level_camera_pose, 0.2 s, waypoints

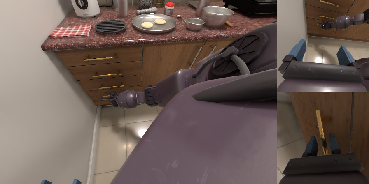R -241 737 486, -41 60 69, -9 -78 62, 36. L -255 437 -66, -1 31 95, 100 -4 2, 94. Camera 912, 0 81 58, 100 0 0
R440684372459560569491422562036 L436609233499531595600496502094

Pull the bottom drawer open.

R440684372459560569491422562000
